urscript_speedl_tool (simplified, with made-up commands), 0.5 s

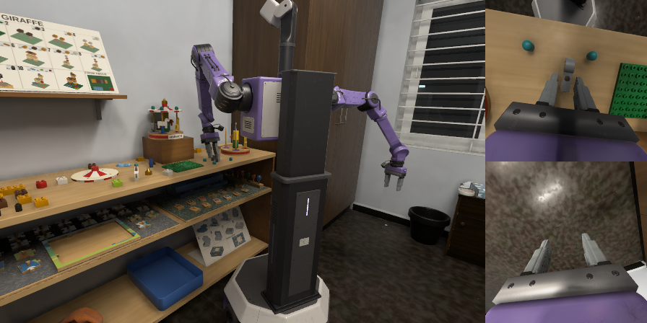R 868 468 1356, 0 100 0, -48 0 88, 60. L -152 308 1345, 21 96 -21, -70 0 -71, 33. Base. Camera 1120, 1 24 97, 100 -3 0

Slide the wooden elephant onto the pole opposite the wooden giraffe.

right: speedl(in_tool([0.000, 0.000, 0.000, 0.00, 0.00, 0.00]), a=5)
right: rq_move(92)
left: speedl(in_tool([-0.001, -0.001, 0.001, 0.00, 0.00, 0.00]), a=5)
left: rq_move(255)
set_base([0.000, 0.000, 0.000])
